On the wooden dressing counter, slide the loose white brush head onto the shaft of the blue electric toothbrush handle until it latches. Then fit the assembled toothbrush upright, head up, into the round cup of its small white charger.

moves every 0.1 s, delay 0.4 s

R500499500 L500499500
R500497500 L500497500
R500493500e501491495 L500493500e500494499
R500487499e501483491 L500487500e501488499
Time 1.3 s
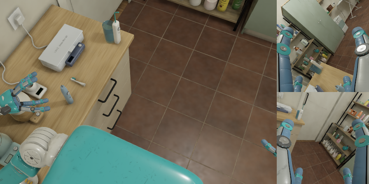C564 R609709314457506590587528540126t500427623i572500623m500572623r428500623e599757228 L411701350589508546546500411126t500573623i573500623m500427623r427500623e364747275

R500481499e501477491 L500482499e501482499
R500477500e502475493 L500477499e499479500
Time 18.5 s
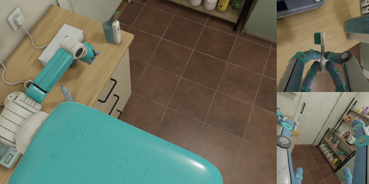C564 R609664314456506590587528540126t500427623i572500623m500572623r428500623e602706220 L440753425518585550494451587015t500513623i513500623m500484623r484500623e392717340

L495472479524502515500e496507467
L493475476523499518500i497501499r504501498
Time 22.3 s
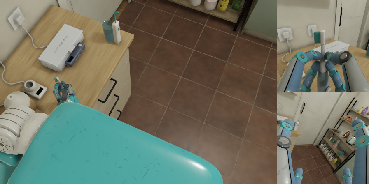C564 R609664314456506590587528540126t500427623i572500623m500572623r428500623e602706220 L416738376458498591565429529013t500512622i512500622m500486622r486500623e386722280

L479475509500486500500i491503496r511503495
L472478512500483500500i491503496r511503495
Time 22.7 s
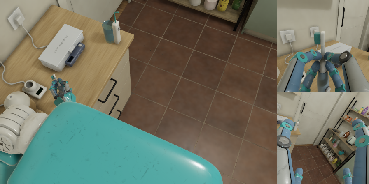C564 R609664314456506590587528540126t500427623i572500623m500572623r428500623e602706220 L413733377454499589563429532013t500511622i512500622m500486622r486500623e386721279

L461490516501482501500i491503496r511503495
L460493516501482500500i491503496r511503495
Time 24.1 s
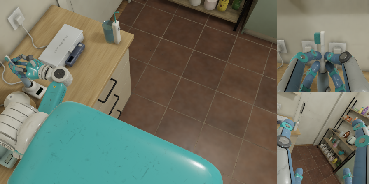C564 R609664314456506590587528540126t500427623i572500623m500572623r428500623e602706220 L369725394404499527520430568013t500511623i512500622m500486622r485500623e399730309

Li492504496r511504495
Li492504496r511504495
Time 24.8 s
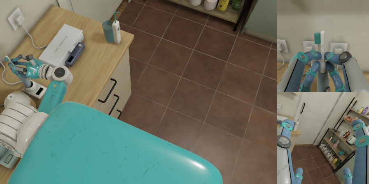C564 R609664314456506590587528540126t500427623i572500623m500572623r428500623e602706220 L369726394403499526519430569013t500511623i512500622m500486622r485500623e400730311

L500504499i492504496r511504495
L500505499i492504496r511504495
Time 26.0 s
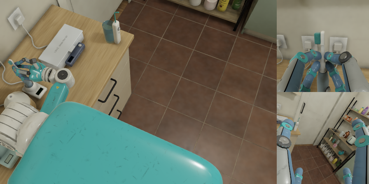C564 R609664314456506590587528540126t500427623i572500623m500572623r428500623e602706220 L369733395403499526519430569013t500511623i512500622m500486622r485500623e401730311

Li492504496r511504495
Lt500494497i492504496r511504495
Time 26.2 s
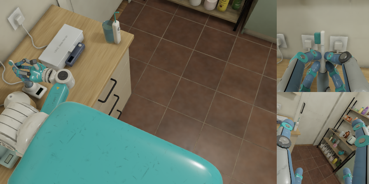C564 R609664314456506590587528540126t500427623i572500623m500572623r428500623e602706220 L369734395403499526519430568013t500512623i512500622m500486622r486500623e401730311

Li492504496r511504495
Li492504496r511504495
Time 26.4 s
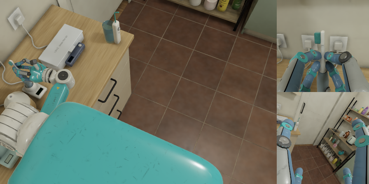C564 R609664314456506590587528540126t500427623i572500623m500572623r428500623e602706220 L369734395403499526519430568013t500512623i512500622m500486622r486500623e401730311

Li492504496r511504495
Lt500496498i495503497m500506497r507503497
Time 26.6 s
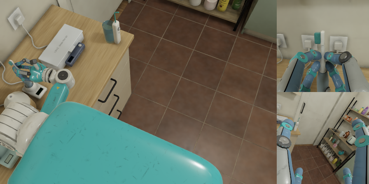C564 R609664314456506590587528540126t500427623i572500623m500572623r428500623e602706220 L369734395403499526519430569013t500511622i512500622m500486622r486500623e401730311

Lt500499500i499500500m500501500r501500500
Lt500501500i501500500m500499500r499500500
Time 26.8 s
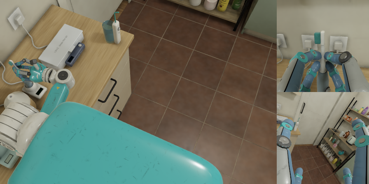C564 R609664314456506590587528540126t500427623i572500623m500572623r428500623e602706220 L369734395403499526519430569013t500511622i512500622m500486622r486500623e401730311

Lt500503500i502500500m500498500r497500500
Lt500504500i503500500m500497500r496500500
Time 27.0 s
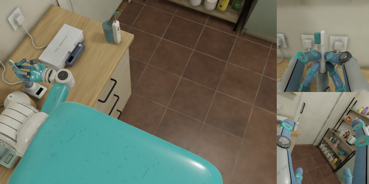C564 R609664314456506590587528540126t500427623i572500623m500572623r428500623e602706220 L369734395403499526519430569013t500512622i512500622m500486622r486500623e401730311

Lt500507500i507500500m500493500r494500500
Lt500511500i512500500m500488500r490500500
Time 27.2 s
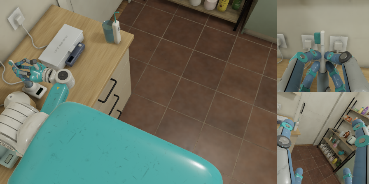C564 R609664314456506590587528540126t500427623i572500623m500572623r428500623e602706220 L369734395403499526519430569014t500512623i513500623m500485623r485500623e401730311

Lt500508500i509500500
Lm500495500r496500500
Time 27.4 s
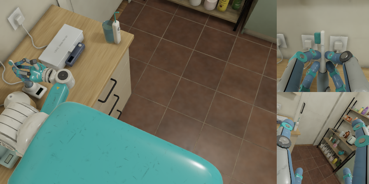C564 R609664314456506590587528540126t500427623i572500623m500572623r428500623e602706220 L369734395403499526519430569016t500513623i513500623m500484623r484500623e401730311

Lm500501500
L502498499
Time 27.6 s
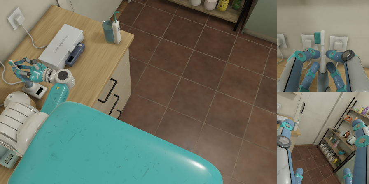C564 R609664314456506590587528540126t500427623i572500623m500572623r428500623e602706220 L369734395403499526519430569025t500518623i517500623m500480623r480500623e401730311

L508497497
L518493495500500498500
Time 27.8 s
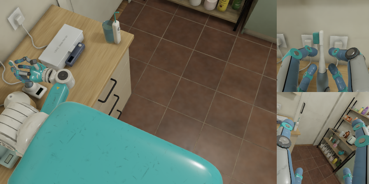C564 R609664314456506590587528540126t500427623i572500623m500572623r428500623e602706220 L369734395403499526519430569037t500524623i523500623m500473623r475500623e401730311

L531487492499500494500
L538482490498500490500
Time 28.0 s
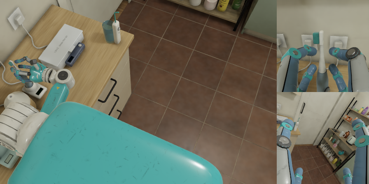C564 R609664314456506590587528540126t500427623i572500623m500572623r428500623e602706220 L369734395403499526519430569038t500524623i524500623m500473623r474500623e401730311

L537480491497500489500
L528483493497500491500
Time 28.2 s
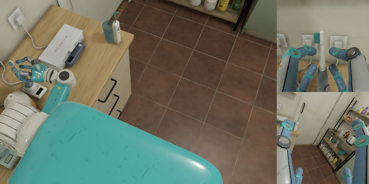C564 R609664314456506590587528540126t500427623i572500623m500572623r428500623e602706220 L372733394403499526519430569036t500524623i525500623m500475623r475500623e402730311

L514490496498500495500
hold
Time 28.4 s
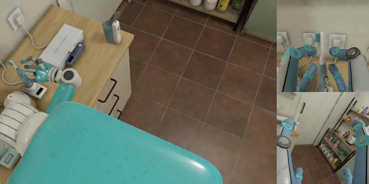C564 R609664314456506590587528540126t500427623i572500623m500572623r428500623e602706220 L379730392404505526515429569036t500524623i525500623m500475623r475500623e405731310

hold
hold
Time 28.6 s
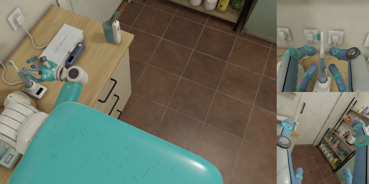C564 R609664314456506590587528540126t500427623i572500623m500572623r428500623e602706220 L386726390404514526509430571036t500524623i525500623m500475623r475500623e411732310

L500499500
hold
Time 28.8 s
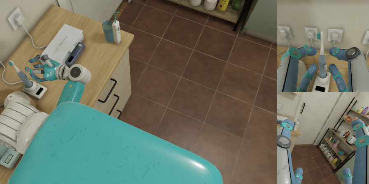C564 R609664314456506590587528540126t500427623i572500623m500572623r428500623e602706220 L389725389405517525507431572036t500524623i525500623m500475623r475500623e413732310

hold
hold
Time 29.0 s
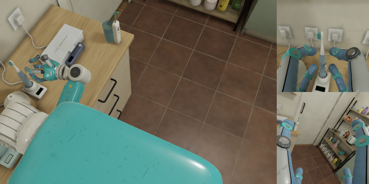C564 R609664314456506590587528540126t500427623i572500623m500572623r428500623e602706220 L388725389405517525507431572036t500524623i525500623m500475623r475500623e413732310

hold
hold
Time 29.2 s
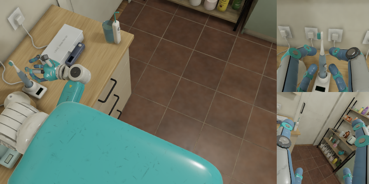C564 R609664314456506590587528540126t500427623i572500623m500572623r428500623e602706220 L388725389405517525507431572036t500524623i525500623m500475623r475500623e413732310

hold
hold
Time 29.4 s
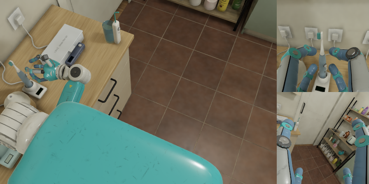C564 R609664314456506590587528540126t500427623i572500623m500572623r428500623e602706220 L388725389405517525507431572036t500524623i525500623m500475623r475500623e413732310

hold
hold
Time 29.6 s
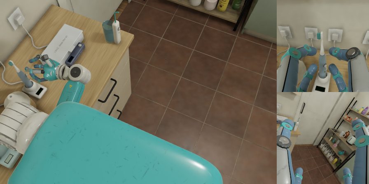C564 R609664314456506590587528540126t500427623i572500623m500572623r428500623e602706220 L388725389405517525507431572036t500524623i525500623m500475623r475500623e413732310

hold
hold
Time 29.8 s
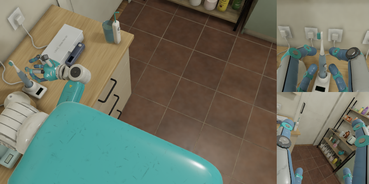C564 R609664314456506590587528540126t500427623i572500623m500572623r428500623e602706220 L388725389405517525507431572036t500524623i525500623m500475623r475500623e413732310

hold
hold
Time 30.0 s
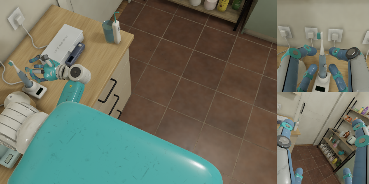C564 R609664314456506590587528540126t500427623i572500623m500572623r428500623e602706220 L388725389405517525507431572036t500524623i525500623m500475623r475500623e413732310

hold
hold
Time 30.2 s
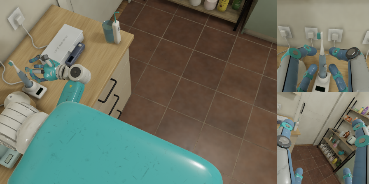C564 R609664314456506590587528540126t500427623i572500623m500572623r428500623e602706220 L388725389405517525507431572036t500524623i525500623m500475623r475500623e413732310

hold
hold
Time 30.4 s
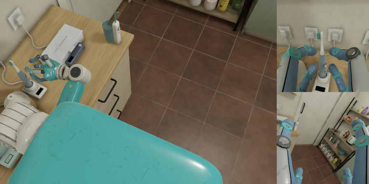C564 R609664314456506590587528540126t500427623i572500623m500572623r428500623e602706220 L388725389405517525507431572036t500524623i525500623m500475623r475500623e413732310

done
